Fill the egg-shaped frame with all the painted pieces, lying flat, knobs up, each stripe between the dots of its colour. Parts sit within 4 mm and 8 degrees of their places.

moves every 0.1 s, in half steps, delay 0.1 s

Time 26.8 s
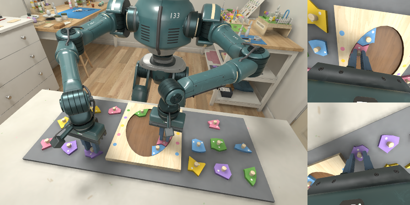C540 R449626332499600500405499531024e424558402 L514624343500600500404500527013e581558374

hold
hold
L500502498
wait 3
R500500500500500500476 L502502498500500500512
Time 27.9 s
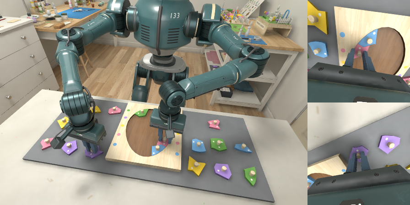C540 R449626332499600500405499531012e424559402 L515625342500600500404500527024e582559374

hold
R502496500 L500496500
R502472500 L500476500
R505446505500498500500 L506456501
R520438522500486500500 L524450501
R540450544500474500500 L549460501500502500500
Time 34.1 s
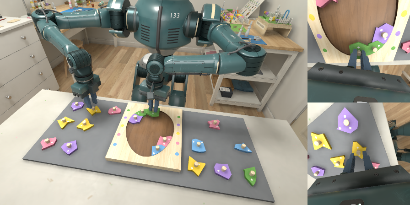C540 R435621385500600500543500590024e385552440 L504621379500600500409500540012e578557373

R500522498 L500514500
R500520498 L500512502
R500516500 L497508504
R500510502 L495506503
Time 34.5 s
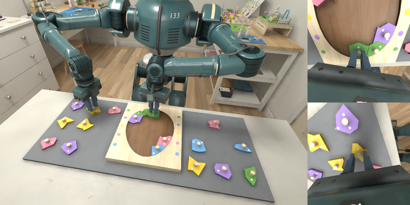C540 R435625385500600500543500590024e386553439 L504624379500600501409500541012e578558373

L498504502
hold
hold
L500500502500500500500
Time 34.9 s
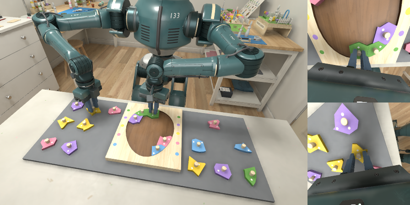C540 R435627385500600500543500590024e386554439 L503625380500600500409500541012e577559373

R500500500500500500476 L500500502500500500512
hold
hold
hold
R500496500 L500496500
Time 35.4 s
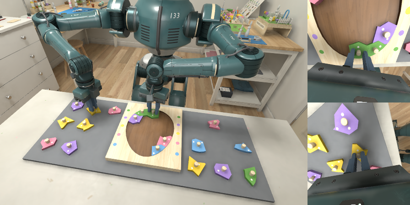C540 R435627385500600500543500590012e386554439 L503625380500600500409500541024e577559373

R502472498500498500500 L500478498
R505446497500490500500 L503456494
R518440489500462500500e507472485 L515450485e506484501
R535450478500430500500e519474465 L530458473e534474503
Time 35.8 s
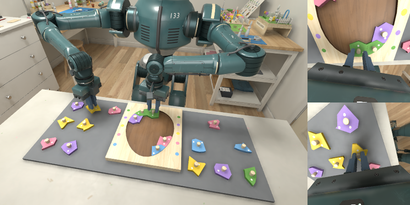C540 R435621385500600500541500591012e385552439 L503620380500600500409500541024e578556373

R555468468502408500500e531482445 L544476460
R569484460500400500500e544492431 L552488451
R575496458500396500500e550496428 L559498446
R576500456500396498500 L560498442
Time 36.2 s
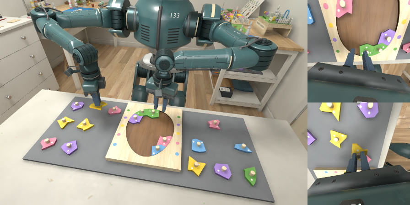C540 R444614380500600501492499600012e391548429 L510614374500600500409500541024e586553375

R576500456500396498500 L560500444
R577500458498394498500 L558500444
R577500458498394500500 L560500444
R575500458498396500500 L560502444
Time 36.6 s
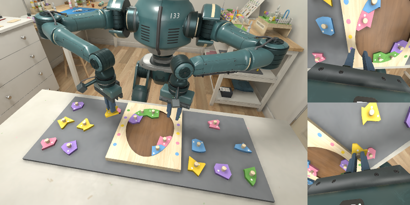C540 R462614370500600501420499560012e403549415 L524614361500600501409500541024e597553378

R573502457500396500500 L559508446
R569504460500398498500 L557516446498498500500
R555510470500410498500e553506469 L555524445
R536518481498428500500e536506481 L553530449
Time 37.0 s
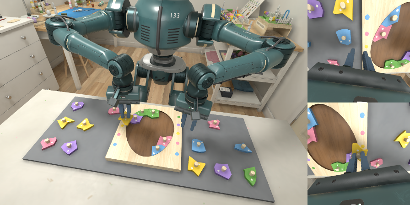C540 R477614361499600500401499490012e417551405 L536616349500600500409500541024e604553381

R516528489498458500500e516512491 L540528461
R505534497e507516497 L527524475500500500500
R498522500 L513512486
R500508500
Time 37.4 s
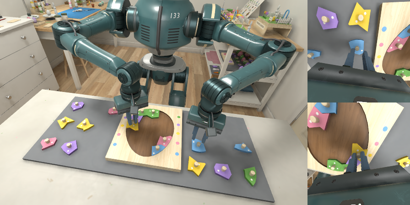C540 R482619358499600500410499457012e423553402 L545621341500600500409500540024e606556383

R500500500
hold
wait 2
R498504500 L500506500
R498506500 L500514500
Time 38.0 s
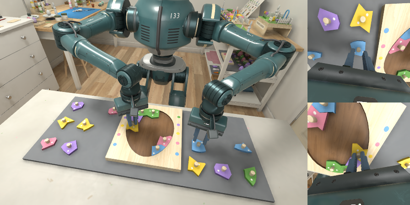C540 R482620358499600500410499457012e423553402 L546622340500600500408500540024e606556383

R498512500 L500520500
R500514500 L500522500
R498512502 L500520500
R497508506 L500516500
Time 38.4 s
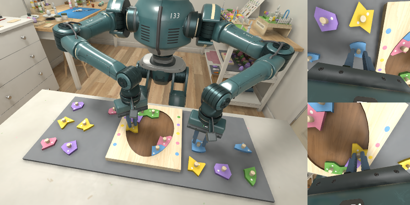C540 R482622358499600500409499457012e423554402 L546625340500600500409500540024e606558383

hold
R500504502
hold
hold
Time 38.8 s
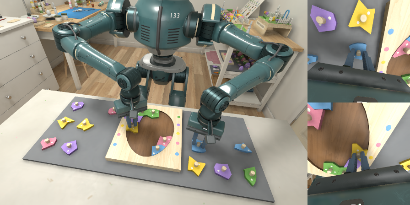C540 R481624359500600499409499457012e422555403 L546627340500600500409500540024e606558383

hold
R498502500500500500512 L500500500500500500476
hold
hold
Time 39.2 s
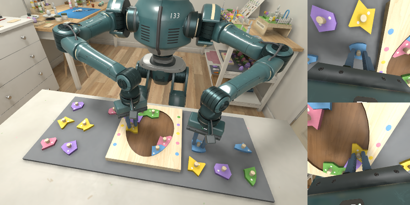C540 R481624359500600500409499458021e422555403 L546627340500600500409500540018e606558383

hold
hold
hold
R500486500 L500486500
R500464502500502500500 L498458500
